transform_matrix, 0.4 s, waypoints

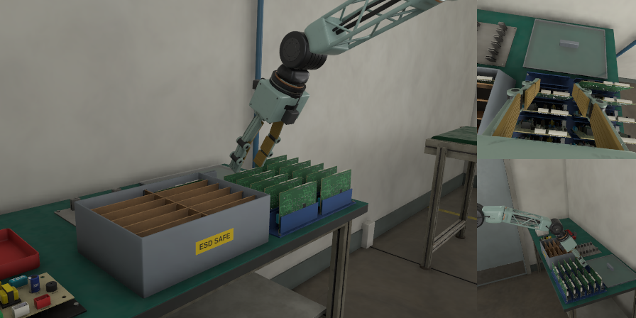R 1233 -70 875, 48 0 -87, 0 -100 0, 87. Base. Camera 464 761 1160, 68 -70 -24, -71 -70 2
matrix: 0.875 -0.004 0.485 1.233 -0.003 -1.000 -0.002 -0.070 0.485 0.000 -0.875 0.875; gripper: 0.087
base: 0.000 0.000 0.000

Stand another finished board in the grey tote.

matrix: 0.875 -0.004 0.484 1.233 -0.003 -1.000 -0.002 -0.070 0.484 0.001 -0.875 0.874; gripper: 0.066
